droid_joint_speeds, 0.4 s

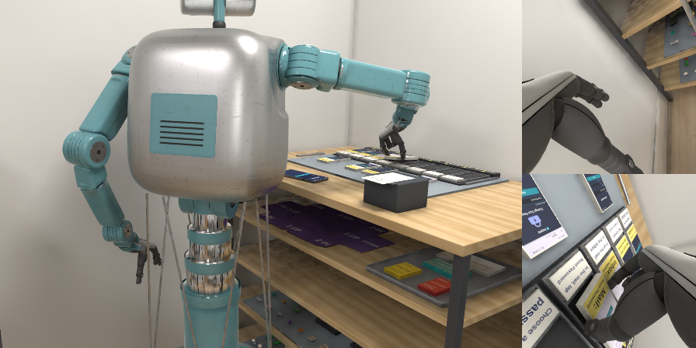R joints 76 64 -78 74 98 -43 -59, 590 -445 881, 25 -27 -93, 59 80 -8, 34, tips 15 13 124, 15 79 125, 7 45 63. L joints -41 10 -4 77 17 17 -7, 100 270 532, 14 0 -99, -99 0 -14, 96, tips 15 12 123, 21 -106 124, 4 -106 125. Torso joints 289. Base. Camera -1183 -568 1200, 92 32 -22, 33 -94 1

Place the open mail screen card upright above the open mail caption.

[0.05, -0.04, -0.10, -0.08, 0.10, 0.06, -0.09, 0.80, -0.002, -0.004, 0.000, 0.000, 0.007, 0.000, 0.000, 0.000, 0.000, 0.01, 0.00, 0.00, -0.01, 0.00, 0.00, 0.00, 0.00, 0.000, 0.000, 0.000, 0.000, 0.000, 0.000, 0.000, 0.000, 0.000, 0.002, 0.000, 0.000, 0.000]
